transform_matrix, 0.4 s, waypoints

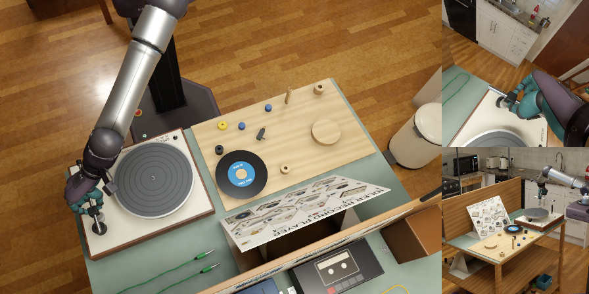R 695 -322 217, 22 0 -98, 10 -99 2, 9, tips 15 30 124, 15 63 125, 7 45 62, -10 43 56, -22 42 51. Base. Camera 1055 -77 1161, -40 13 -91, 33 94 0
matrix: 0.971 0.101 0.217 0.695 0.103 -0.995 0.000 -0.322 0.216 0.022 -0.976 0.217; gripper: 0.009; thumb: 0.015 0.030 0.124; index: 0.015 0.063 0.125; middle: 0.007 0.045 0.062; ring: -0.010 0.043 0.056; little: -0.022 0.042 0.051
base: 0.000 0.000 0.000

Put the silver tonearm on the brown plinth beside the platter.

matrix: 0.974 0.055 0.220 0.702 0.060 -0.998 -0.016 -0.349 0.218 0.029 -0.975 0.188; gripper: 0.000; thumb: 0.017 0.049 0.118; index: 0.018 0.045 0.119; little: -0.021 0.041 0.051
